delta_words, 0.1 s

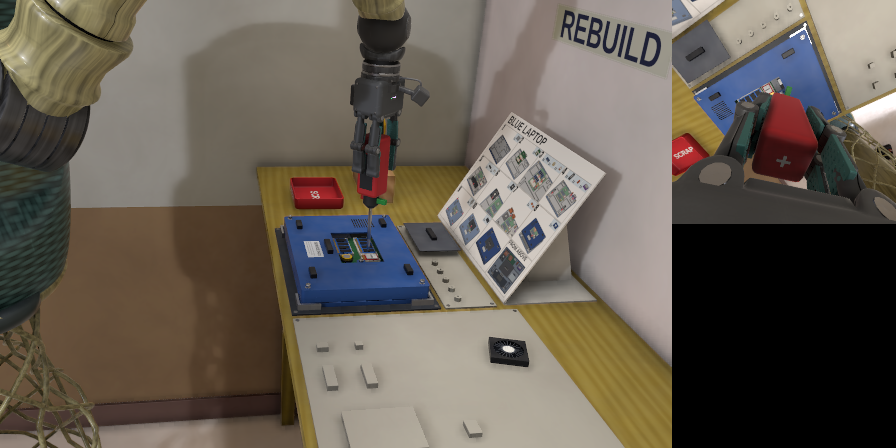R 87 376 1137, 0 100 -1, -58 0 -82, 41. Camera 607, 2 40 92, 100 -5 0

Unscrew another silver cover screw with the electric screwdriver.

R left 11 away 9 ccw 4 close 10
